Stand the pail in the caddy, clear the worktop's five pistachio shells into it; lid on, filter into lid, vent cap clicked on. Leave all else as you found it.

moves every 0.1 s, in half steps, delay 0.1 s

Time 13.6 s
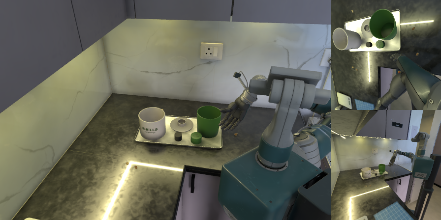C534 R552667463421543457516582554096t515464607i521629607m504630608r487631604l469625583e662644441

R510510510554456462500
R512500514552462462500
R514496518546466464500
R514488520542470466500
R514484520540476468500
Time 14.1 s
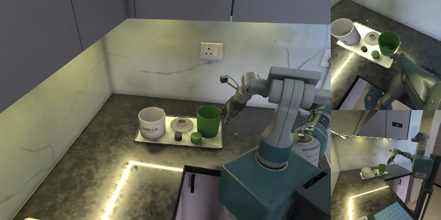C534 R557670467460585465509542590096t515464607i521629607m504630608r487631604l469625583e653644450

R512480520536480470500
R512478518530482474500
R510478516526486476500
R508480512524490480500
R506482508520492484500
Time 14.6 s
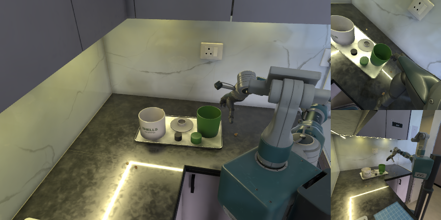C534 R561666474487598486499514599096t515464607i521629607m504630608r487631604l469625583e646643455

R506484506514494488500
R504488504508496492500
R502494500504498494500
hold
R498498498502500500500
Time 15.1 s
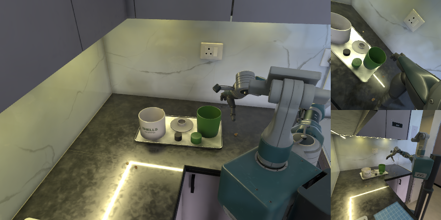C534 R564663477500600499494501600096t515464607i521629607m504630608r487631604l469625583e644641457

Re522458482
Re534406468
hold
hold
R492506520t500503503i500496503m500497503r500496503l501497504
